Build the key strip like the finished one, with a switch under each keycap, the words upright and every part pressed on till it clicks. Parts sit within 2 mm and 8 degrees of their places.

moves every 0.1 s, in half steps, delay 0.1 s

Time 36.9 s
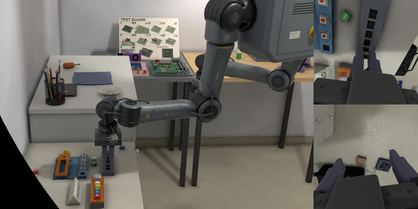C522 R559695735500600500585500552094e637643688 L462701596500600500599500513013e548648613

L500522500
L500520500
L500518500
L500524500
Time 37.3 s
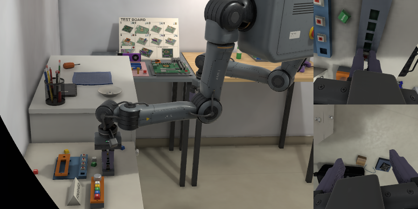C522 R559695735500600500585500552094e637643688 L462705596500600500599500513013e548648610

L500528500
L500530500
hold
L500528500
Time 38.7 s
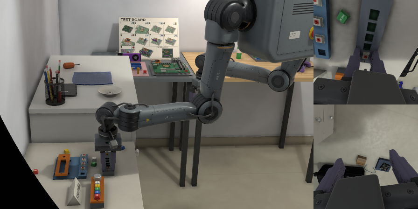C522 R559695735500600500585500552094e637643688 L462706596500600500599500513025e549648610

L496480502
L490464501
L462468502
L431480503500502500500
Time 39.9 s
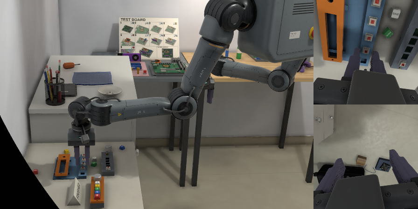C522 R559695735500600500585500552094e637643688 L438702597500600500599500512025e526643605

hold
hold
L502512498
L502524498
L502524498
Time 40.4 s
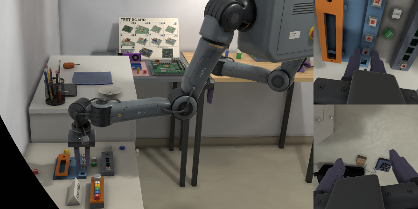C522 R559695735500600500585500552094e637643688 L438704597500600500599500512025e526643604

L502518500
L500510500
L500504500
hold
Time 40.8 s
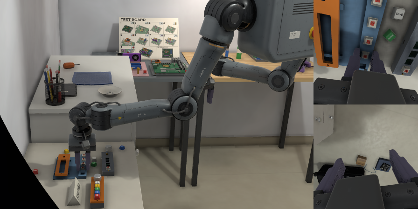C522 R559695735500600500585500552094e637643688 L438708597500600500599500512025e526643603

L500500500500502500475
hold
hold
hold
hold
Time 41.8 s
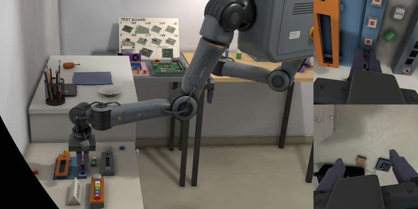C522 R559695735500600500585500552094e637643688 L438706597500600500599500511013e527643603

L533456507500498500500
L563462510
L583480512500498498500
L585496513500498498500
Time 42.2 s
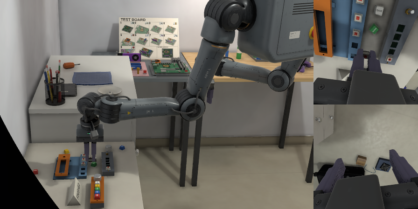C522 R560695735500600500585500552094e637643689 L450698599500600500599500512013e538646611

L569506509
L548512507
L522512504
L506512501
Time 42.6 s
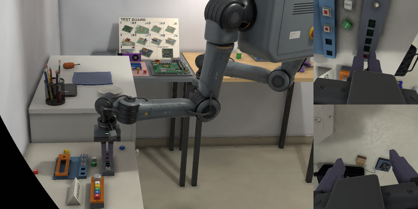C522 R560695735500600500585500552094e637643688 L461700600500600500599500513013e548648614

L500508500
hold
hold
L500512502500498500500
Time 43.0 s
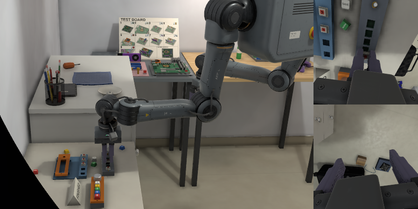C522 R559695735500600500585500552094e637643688 L461701600500600500599500513013e548648613

L500522500
L500522500
L500520500
L500518500
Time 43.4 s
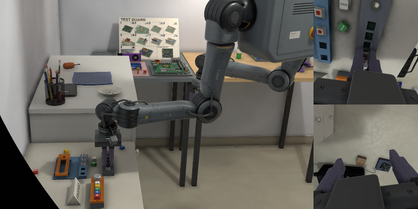C522 R559695735500600500585500552094e637643688 L461705600500600500599500514013e548648611

L500522500
L500528500
L502532500
L502532500
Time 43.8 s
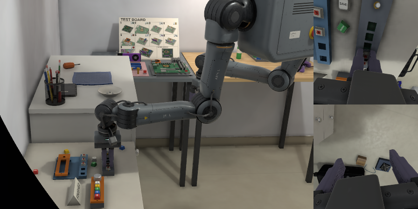C522 R559695735500600500585500552094e637643688 L461706600501600499599499514013e548648610

hold
hold
hold
L500514502
L500502500502500502512
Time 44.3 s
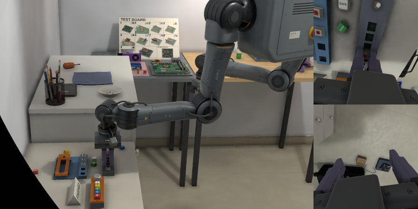C522 R559696735500600500585500552094e637643688 L461706600501600499599499514013e548648610

L500500500
hold
hold
hold
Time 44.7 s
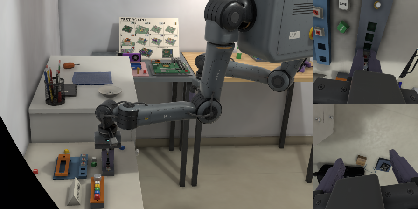C522 R559695735500600500585500552094e637644688 L461706600500600500599500514021e549648610

hold
L500496502
L498480502
L490464501
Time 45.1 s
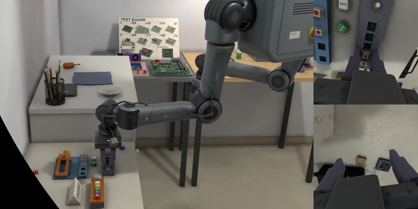C522 R559695735500600500585500552094e637643688 L461706600500600500599500514025e549648611

L461468506500502500500
L428480513
L414492515500502500500
L416500516500502500500
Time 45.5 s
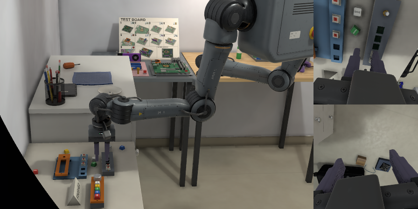C522 R560695735500600500585500552094e637643688 L453700602500600500599500513025e541647612

L437508512
L457512508500502500500
L479514504
L494512501
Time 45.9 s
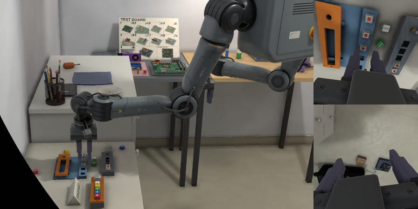C522 R559695735500600500585500552094e637643688 L438701605501600500599499511025e526642607

hold
L502504500
hold
hold
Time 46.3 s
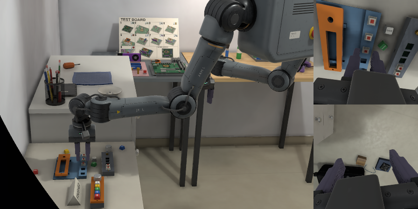C522 R559695735500600500585500552094e637643688 L437702605500600500599500511025e526642607

L500510500
L502522498500498500500
L502524498
L500520500
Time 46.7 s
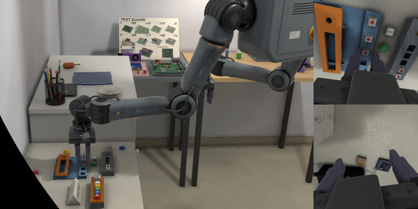C522 R559695735500600500585500552094e637643688 L438706605500600500599500512025e526642606

hold
hold
L500500500500500502475
hold
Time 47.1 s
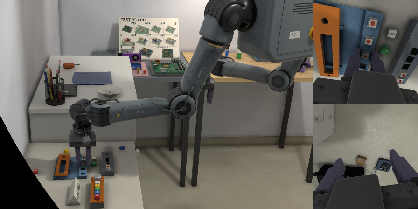C522 R559695735500600500585500552094e637643688 L438707605500600500599500512025e526642605

hold
hold
hold
hold
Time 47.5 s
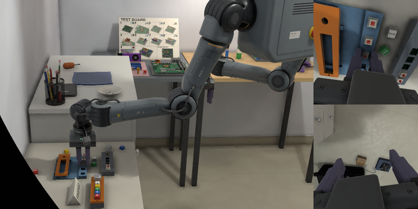C522 R559695735500600500585500552094e637643688 L438708605500600500599500512013e526643605

hold
hold
L500480500
L506460501
L532454501
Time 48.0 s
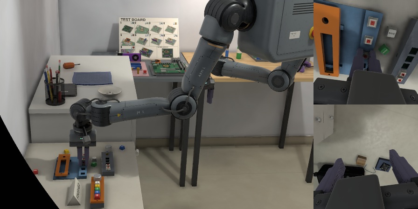C522 R559695735500600500585500552094e637643688 L438704605499600500599501512013e527643607

L562462502
L584480502500498498500
L586496501
L568506501
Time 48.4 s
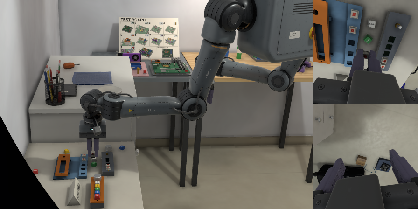C522 R560695735500600500585500552094e637643688 L452698605499600500599501513013e542647613

L546510499
L524512498
L508512501
L500508502
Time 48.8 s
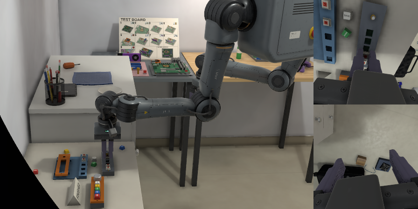C522 R559695735500600500585500552094e637643688 L461700605500600500599500513013e548648614

hold
hold
hold
L500512500500498500500
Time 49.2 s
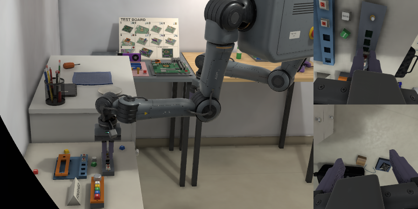C522 R559695735500600500585500552094e637643688 L460700605500600500599500513013e548648614

L500522498
L500524498
L500520500
L500518502
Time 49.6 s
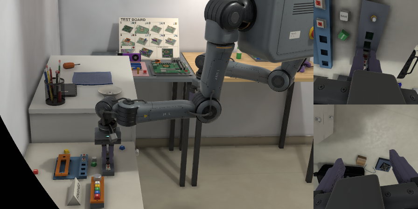C522 R559695735500600500585500552094e637643688 L460704605500600500599500514013e548648612

L502524500
L502528500
L502532500
L502532500
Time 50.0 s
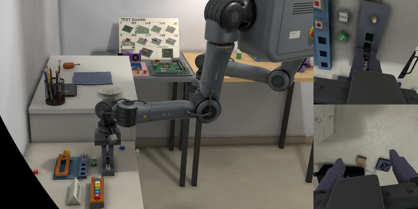C522 R559695735500600500585500552094e637643688 L460705605501600499599499514013e548648611

hold
hold
L502534500
L502538500
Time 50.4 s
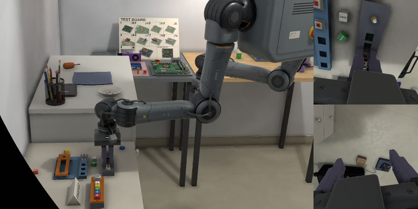C522 R559696735500600500585500552094e637643688 L460706605501600499599499514013e548648610

L500536500
hold
hold
L502518500
L502504500502500502512
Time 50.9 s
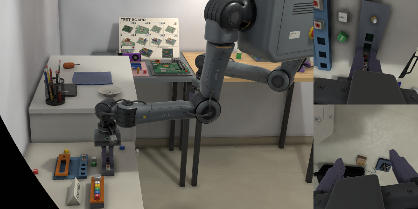C522 R559696735500600500585500552094e637644688 L460706605501600500599499514013e548648611

L500500500
hold
L500500500
L500496500
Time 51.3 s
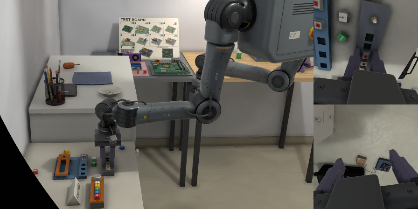C522 R559695735500600500585500552094e637644688 L460706605500600500599500514025e548648611

L498478500
L490464503
L460468514500502500500
L429480523
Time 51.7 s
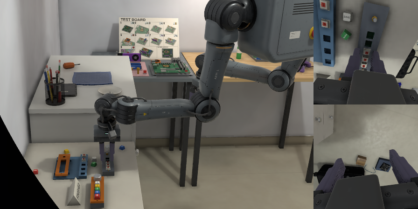C522 R560695735500600500585500552094e637643688 L459701606500600500599500514025e547648613

L413492525
L415502526500502500500
L435510522
L458512514
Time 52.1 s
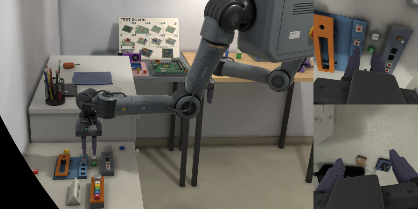C522 R559695735500600500585500552094e637643688 L439700612501600500599499512025e528643610

L479514506
L494512503
L500508500
hold
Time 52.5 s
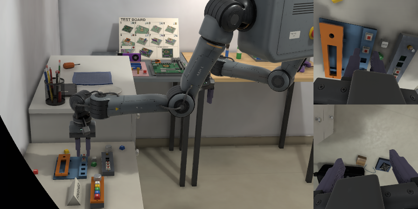C522 R559695735500600500585500552094e637643688 L437702613500600500599500512025e525642609

hold
hold
L500512500
L502522500
L502524500
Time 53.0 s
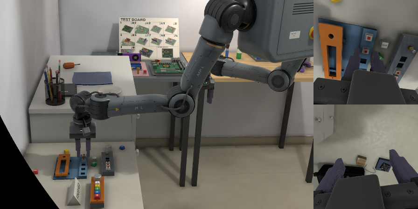C522 R559695735500600500585500552094e637643688 L437704613500600500599500512025e525642608

L500520502
hold
L500504500
L500502500500502502475
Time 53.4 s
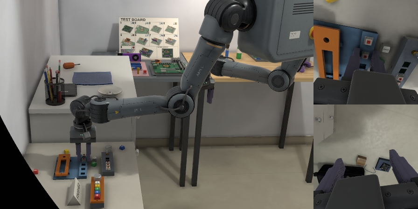C522 R559695735500600500585500552094e637643688 L437707613500600500599500512025e525642607

hold
hold
hold
hold
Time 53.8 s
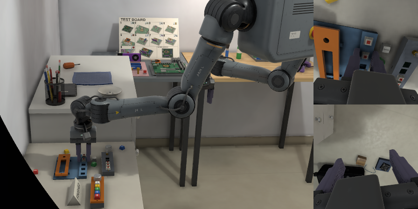C522 R559695735500600500585500552094e637643688 L437708613499600500599501511023e525642607

hold
hold
hold
L502478498
L508458499
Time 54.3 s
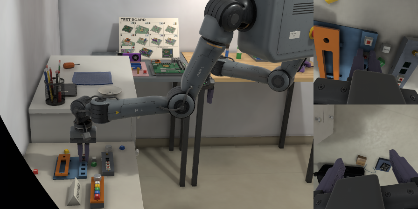C522 R559695735500600500585500552094e637643688 L437708613499600500599501511013e525642607

L532456497
L561462494500498498500
L583480490
L588496489498498498500
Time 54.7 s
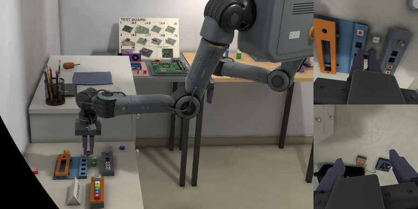C522 R559695735500600500585500552094e637643688 L446698612499600501599501512013e537646613

L569506491
L547510493
L522512496
L506512499
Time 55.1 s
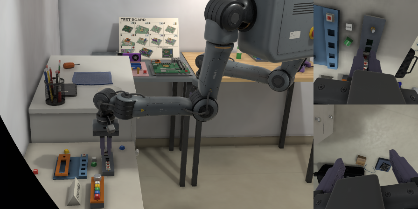C522 R559695735500600500585500552094e637643688 L460699610500600500599500513013e548648614

L500508500
hold
hold
L500512502502498500500
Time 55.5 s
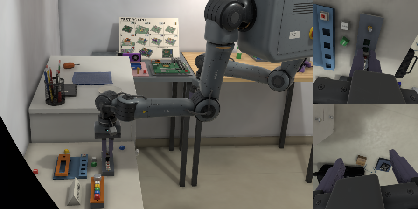C522 R559695735500600500585500552094e637643688 L460701610500600500599500513013e548648614

L500522500
L500524498500498502500
L500520500
L500518500500500500500
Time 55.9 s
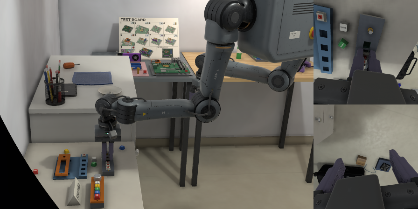C522 R559695735500600500585500552094e637643688 L460704610500600500599500514013e548648612

L500522500
L500526500
L502532500
hold
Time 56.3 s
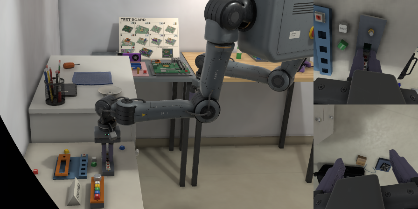C522 R559695735500600500585500552094e637643688 L460705610501600499599499514013e548648611

L502530500
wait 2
L502532500
L500536500
hold
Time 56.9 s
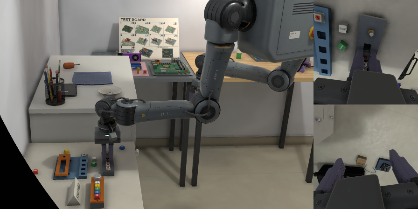C522 R559695735500600500585500552094e637643688 L460706610500600499599500514013e548648611

L502500500500500500500
hold
hold
hold
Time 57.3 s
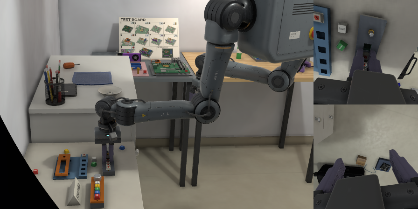C522 R560696735500600500585500552094e637644688 L460706610501600499599499514013e548648611

hold
L498500500
L496500500502500502512
hold
hold
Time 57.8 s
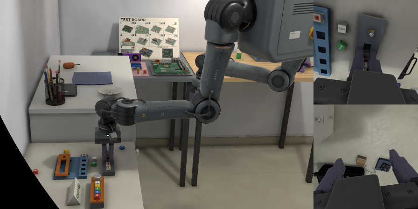C522 R560695735500600500585500552094e637643688 L460706610500600500599500514013e548648611

hold
hold
hold
L500498500
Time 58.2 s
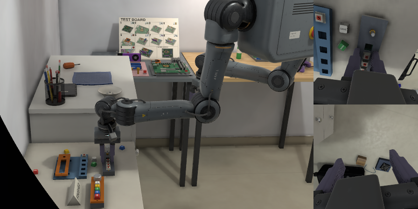C522 R559695735500600500585500552094e637643688 L459706610500600500599500514025e548648611

L498478500
L489462505
L460468520500502500500
L429482531
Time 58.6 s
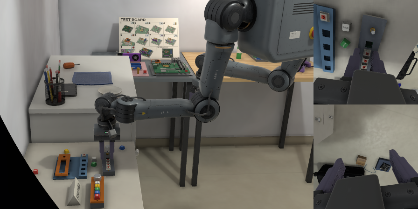C522 R560695735500600500585500552094e637643688 L458701611500600500599500514025e544647613

L414494536500502500500
L416502536500502500500
L437510530500502500500
L456514520
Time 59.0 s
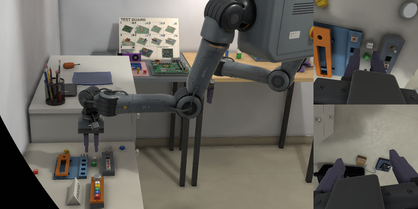C522 R559695735500600500585500552094e637643688 L440700619500600500599500512025e527643611

L479514510
L494512503
hold
hold
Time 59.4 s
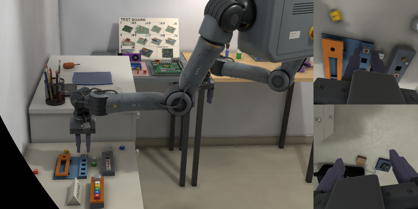C522 R559695735500600500585500552094e637643688 L435702621500600500599500512025e523642611

hold
L502512500
L504522500500502500500
L502524498
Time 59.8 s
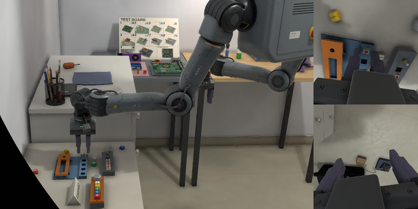C522 R559695735500600500585500552094e637643688 L436704621500600500599500512025e524642610

L500518498
L500510500
hold
hold
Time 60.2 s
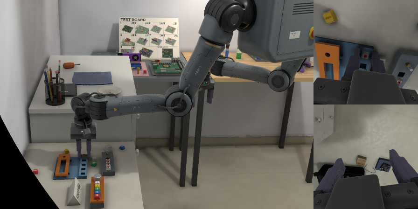C522 R559695735500600500585500552094e637643688 L436708621500600500599500511025e523642609

L500500500500500500475
hold
hold
hold
hold
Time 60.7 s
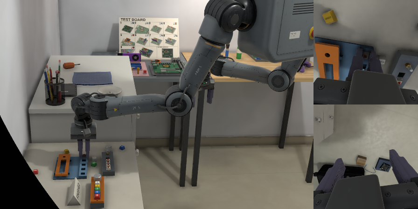C522 R559695735500600500585500552094e637643688 L436708621500600500599500511013e523642609

hold
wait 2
L500478500
L506458497
L533456491500498500500
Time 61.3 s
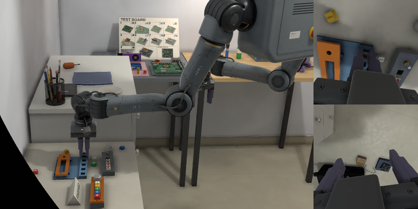C522 R559695735500600500585500552094e637643688 L436703620499600500599501511013e525642610

L566464485
L585482478498498498500
L587498479
L568506481500498500500
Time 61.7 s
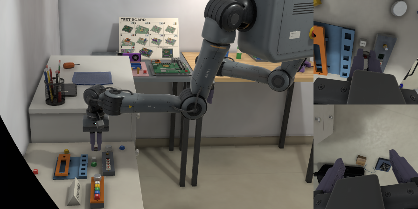C522 R560695735500600500585500552094e637643688 L450698617500600500599500513013e536646614

L548510487
L523512492500498498500
L506512499
hold
